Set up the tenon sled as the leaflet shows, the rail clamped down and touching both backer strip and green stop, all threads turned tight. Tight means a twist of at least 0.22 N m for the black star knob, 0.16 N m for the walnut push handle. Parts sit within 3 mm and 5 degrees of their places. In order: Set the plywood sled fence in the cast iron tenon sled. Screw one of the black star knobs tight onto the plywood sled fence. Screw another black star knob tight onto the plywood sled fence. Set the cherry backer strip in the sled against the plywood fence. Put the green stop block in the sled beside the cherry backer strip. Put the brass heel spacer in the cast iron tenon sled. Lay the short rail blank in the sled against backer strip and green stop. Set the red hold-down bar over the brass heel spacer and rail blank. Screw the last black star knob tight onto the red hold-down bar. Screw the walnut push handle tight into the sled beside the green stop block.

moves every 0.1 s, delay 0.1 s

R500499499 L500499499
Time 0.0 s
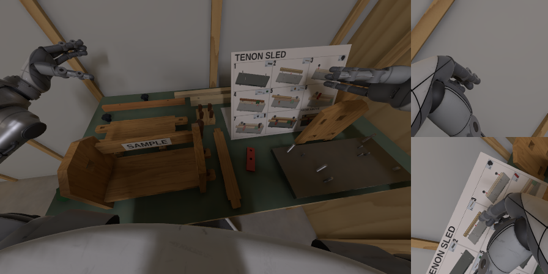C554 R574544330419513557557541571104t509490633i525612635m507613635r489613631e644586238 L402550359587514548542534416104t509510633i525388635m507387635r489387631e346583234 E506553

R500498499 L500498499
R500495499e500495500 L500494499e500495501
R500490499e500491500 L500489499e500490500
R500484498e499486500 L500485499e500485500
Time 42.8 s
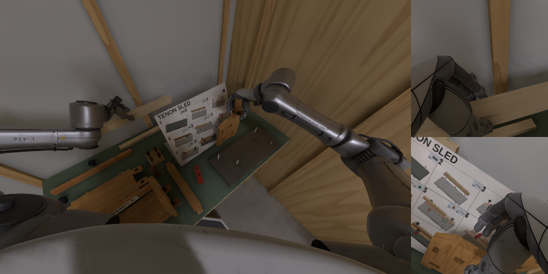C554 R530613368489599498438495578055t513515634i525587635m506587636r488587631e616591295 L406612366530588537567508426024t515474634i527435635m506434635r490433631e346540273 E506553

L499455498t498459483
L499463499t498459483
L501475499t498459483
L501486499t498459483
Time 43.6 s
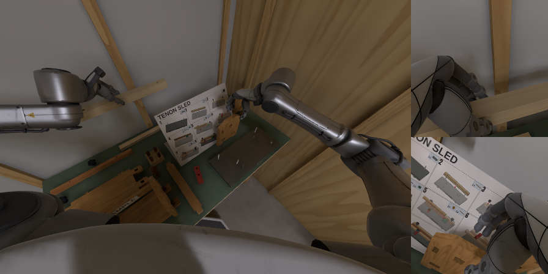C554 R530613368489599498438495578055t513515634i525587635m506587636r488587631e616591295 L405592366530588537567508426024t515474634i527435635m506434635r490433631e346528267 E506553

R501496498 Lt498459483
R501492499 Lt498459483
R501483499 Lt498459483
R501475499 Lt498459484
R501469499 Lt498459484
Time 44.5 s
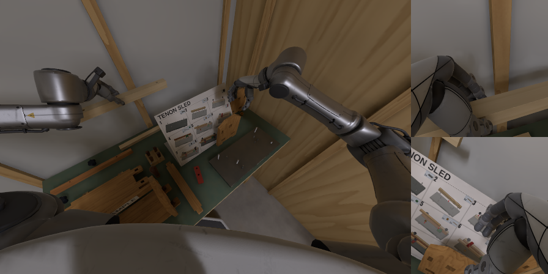C554 R530598368489599499438494578055t513515634i525587635m506587636r488587631e617582299 L405592366530588537567509426024t515474634i524434636m506434635r489434631e346528267 E506553

R501496499 Lt498459483
Lt498459483
Lt497459483
Lt497459483
L500502499t497459483
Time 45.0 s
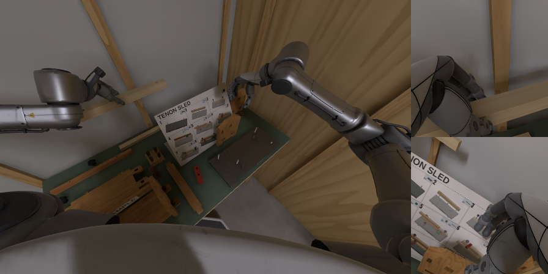C554 R530596368489599498438495578055t513515634i525587635m506587636r488587631e617580300 L405592366530588537567509426024t515474634i523434636m506434635r489434631e346528267 E506553

L500515500500501499500t497459483
L500531500500502497500t497459483
L500537499500502497500t497459483
L500530497500501498500t497459483
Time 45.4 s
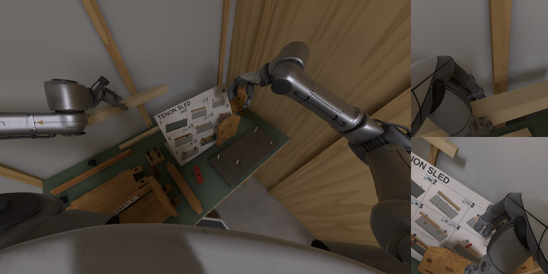C554 R530596369489599498438495578055t513515634i525587635m506587636r488587631e617580300 L405603367533587536565506425024t515474634i523434636m506434635r489434631e345534269 E506553

L501514497t497459483
L501502497500500499500t497459483i498522490
Lt496459483
Lt496459483
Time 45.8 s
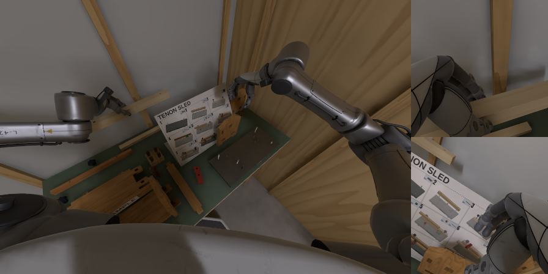C554 R530596368489599498438494578055t513515634i525587635m506587636r488587631e617580300 L405607366534587536565505424024t515474634i522434635m506434635r489434631e345535269 E506553

L501497499t496459483
R500495499e499497501 L501494499t496459483i500523490e500497502
R501487498e499489501 L501486499t496459483e500490502
R501479498e499481501 L501477498t496459483i499522491e500482502
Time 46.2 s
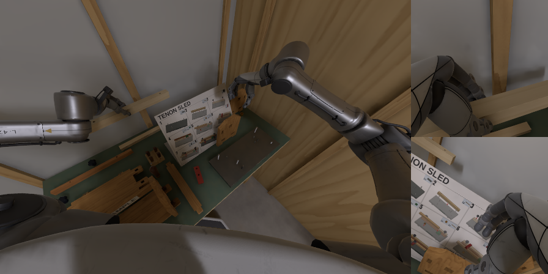C554 R530595368489599498438495578055t513515634i525587635m506587636r488587631e617580300 L405607366534587535565505424024t514474634i526435635m506434635r490434631e345535269 E506553

R501473498e499476501 L501472498t496459483i496520492e500477501
R501472498e499475502 L501471498t496459483e500476501
R501474499e499476501 L500473499t496459483e500478501
R501478499e499479500 L500477499t496459483e500480502
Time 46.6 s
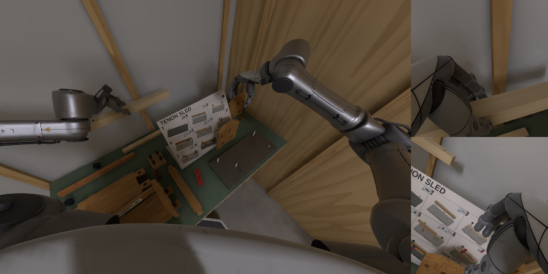C554 R530594368489599499438494578055t513515634i525587635m506587636r488587631e617580301 L405605366534587536565505424024t515474634i525434636m506434635r490434631e345534269 E506553

R501484499e499483499 L501483499t496459483i497521491e500483504
Re500491499 Lt496459483
Lt495459483
L501499498t496459483
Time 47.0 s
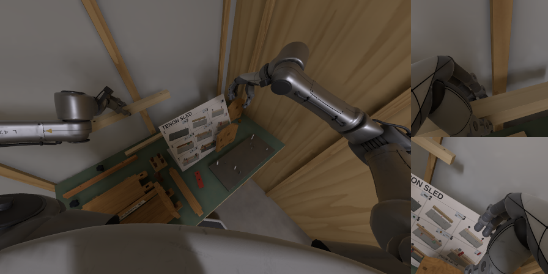C554 R530596368489599498438495578055t513515634i525587635m506587636r488587631e617581300 L405607366534587535565505424024t514474634i527435635m506434635r490434631e345535269 E506553

Lt496459483i495520492
Lt496459483
L502497498t496459483
L506495498500500501500t495459483i497522491
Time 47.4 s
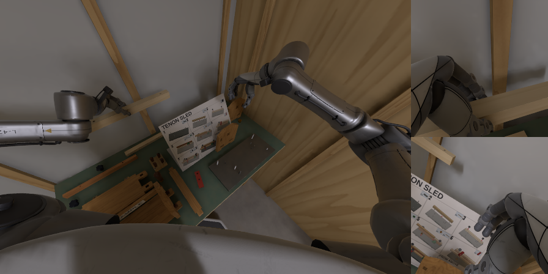C554 R530595368489599498438495578055t513515634i525587635m506587636r488587631e617580300 L405607366534587535565505424024t515474634i525434636m506434635r489434631e345535269 E506553

L513493499500500502500t495459483
L524489500500500504500t495459483
L536484501499499506500t495459483i496521491
L548479502499499507500t495459483
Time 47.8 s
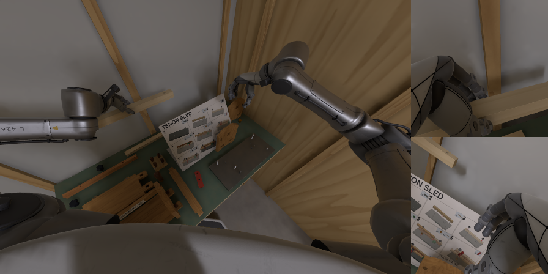C554 R530595369489599499438495578055t513515634i525587635m506587636r488587631e617580300 L414603367529589535565508425024t515474634i526435636m506434635r489434631e347540277 E506553

L556477502498499509500t495459483
L561477502498499509500t495459483i497522491e538525572
L564478501498499509500t495459483e549518574
L565483498498499508500t495459483e558516571
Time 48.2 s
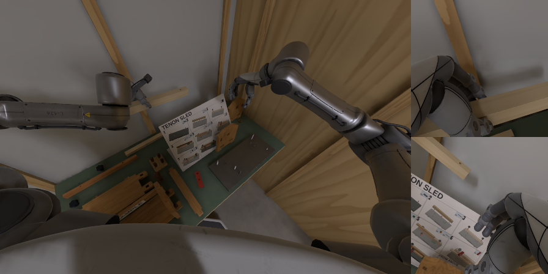C554 R530596368489599498438495578055t513515634i525587635m506587636r488587631e617580300 L437595368517593533565514426024t515474634i524434636m506434635r489434631e361551304 E506553

L565489496499499506500t495459483e564516564
L565496494499500504500t495459483e564501555
L564502491499500502500t495459483e565480548
L562508489499500501500t495459483e564469540
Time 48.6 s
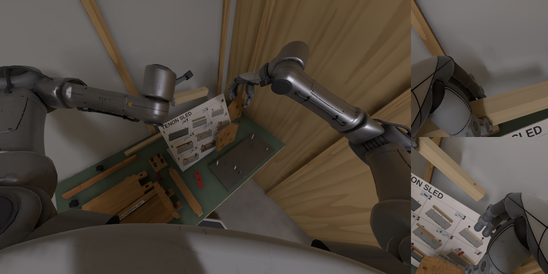C554 R530595368489599498438495578055t513515634i525587635m506587636r488587631e617580300 L464593366510594531565518426024t515474634i524434636m506434635r489434631e388550328 E506553

L560514487498500499500t494459483e563477531
L556519485498501497500t494459483e556499524
L553523485499501496500t494459483e553518517
L551526485499501496500t494459483e550526512
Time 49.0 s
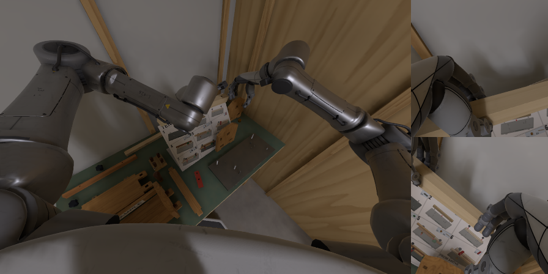C554 R530595368489599499438494578055t513515634i525587635m506587636r488587631e616580300 L488602361512595530565515426024t515474634i524434636m506434635r489434631e413548339 E506553

L550530485499501495500t494459483e547529508
L548533486500501494500t494459483e544531503
L546537487501501494500t494459483e541531500
L543539489502501494500t494459483e540532496
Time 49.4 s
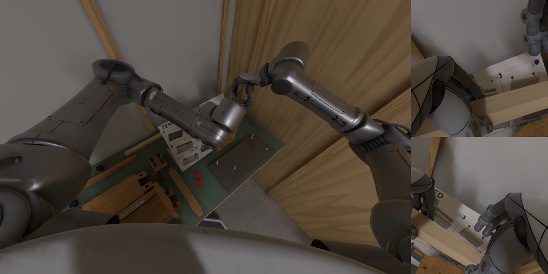C554 R530596368489599499438494578055t513515634i525587635m506587636r488587631e616580299 L510617355519594529565510425024t515474634i524434636m506434635r489434631e433561341 E506553

R499499498 L541544489502501494500t494459483e534540492
L537546491503502493500t494459483
L534548491503501493500t493459483
L533549492503501493500t493459483
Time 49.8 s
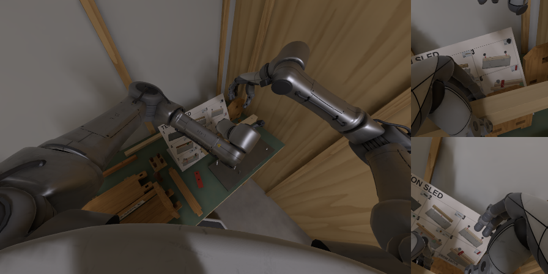C554 R530595368489599498438494578055t513515634i525587635m506587636r488587631e616580300 L527636352526591532565508425024t515474634i524434636m506434635r489434631e448577337 E506553

L532549493503501494500t493459483e523546478
L525544494503501494500t493459483e514551474
L517537495502501495500t493459483e506548473
L508526497502501497500t493459483e501537478
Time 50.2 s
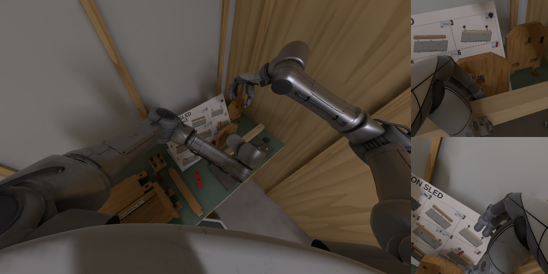C554 R530595368489599498438494578055t513515634i525587635m506587636r488587631e616580300 L539654350532588534565506424024t515474634i524434636m506434635r489434631e455592329 E506553

L501517498t493459483e498527483
L498508499t493459483
Lt493459483
Lt493459483
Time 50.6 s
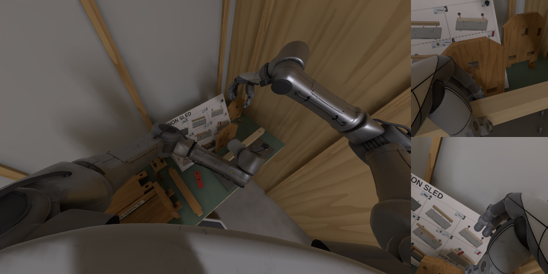C554 R530595368489599498438494578055t513515634i525587635m506587636r488587631e616580300 L541660350534587535565506424024t515474634i524434636m506434635r489434631e456604322 E506553

Lt493459483
Lt493459483
Lt493459483
L497499499t493459483
L496499499t493459483
Lt493459483
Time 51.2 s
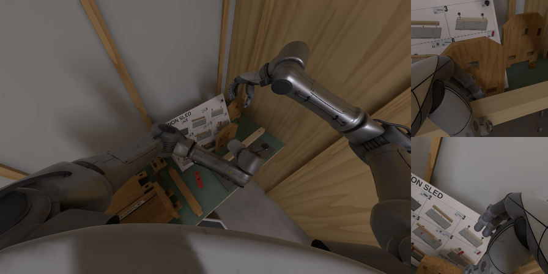C554 R530595368489599498438494578055t513515634i525587635m506587636r488587631e616580300 L540661350534587535565506424024t515474634i524434636m506434635r489434631e455604322 E506553

Lt493459483
Lt493459483r499505498
Lt493459483
L498498499t493459483
L496499501t493459483e496504498
L494501504501501499500t493459483e492507497
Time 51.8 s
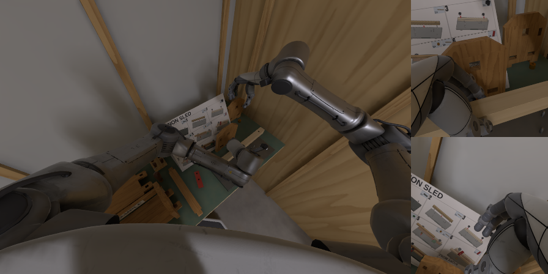C554 R530595368489599498438494578055t513515634i525587635m506587636r488587631e616580300 L539661350534587535565506424024t515474634i524434636m506434635r488434631e454604322 E506553

L493503506t493459483e490507497
L492503507502501499500t493459483e490506497
L492503507502501499500t493459483e490506497
L492502507501502499500t493459483e490507497
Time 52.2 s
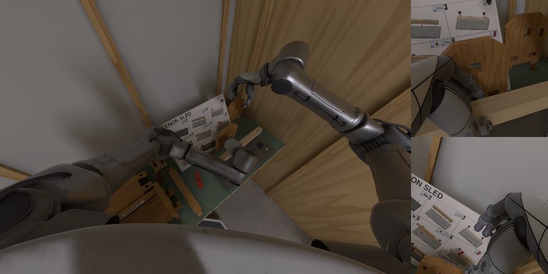C554 R530595368489599498438494578055t513515634i525587635m506587636r488587631e616580300 L537663353535586536563507423024t515474634i524434636m506434635r488434631e450607320 E506553

L493502506501501499500t493459483r501504499e490507496
L494501504501501499500t493459483e493506496
Lt493459483
L498499500t493459483
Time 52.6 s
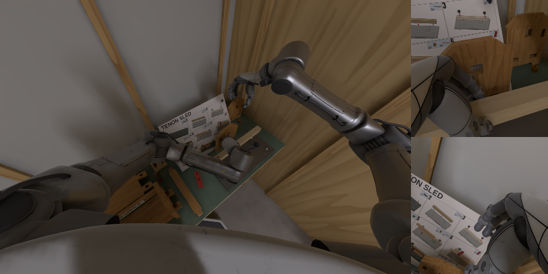C554 R530595368489599498438494578055t513515634i525587635m506587636r488587631e616580300 L535664356536586536562507422024t515474634i524434636m506434635r489434631e447610319 E506553

L499499499501500499500t493459483m500512494r500505498
Lt493459483
Lt493459483
L499496499t493459483
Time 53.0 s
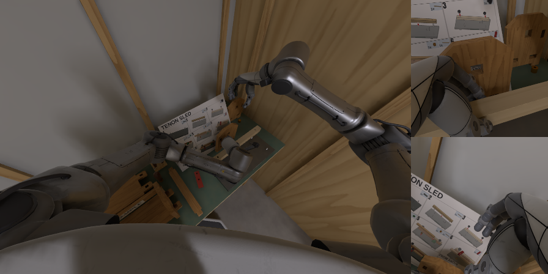C554 R530595368489599498438494578055t513515634i525587635m506587636r488587631e616580300 L535664356537585537562507422024t515474634i524434636m507434635r489434631e446610319 E506553

L499491499500500500500t493459483r500504499
L499483496500502501500t493459483
L498475490500505504500t493459483
L498469483501510507500t493459483e497483513
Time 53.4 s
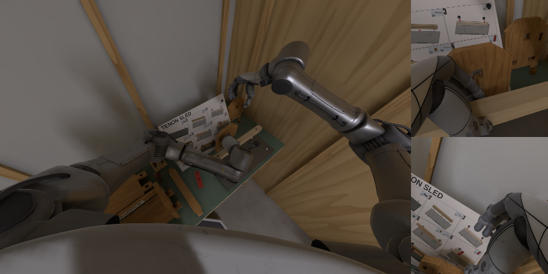C554 R530595368489599498438494578055t513515634i525587635m506587636r488587631e616580300 L535658354536586535559508420024t515474634i524434636m507434635r489434631e445608320 E506553

L498467471501517512500t493459483m499512495e496477518
L494464465501524516500t493459483e493471520
L484458472501527517500t493459483e483462525
L474452486501525515500t493459483e472453527
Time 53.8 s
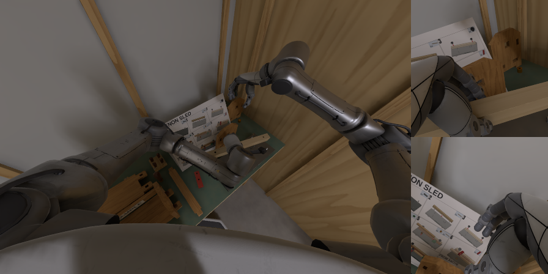C554 R530595368489599499438494578055t513515634i525587635m506587636r488587631e616580300 L531643342527592527529519406024t515474634i524434636m506434635r489434631e441596329 E506553

L465453505502519512500t493459483e461451524
L460455519503513508500t493459483e454453517
L459457526504510506500t493459483e450452512
L459457527504509506500t493459483e448450507
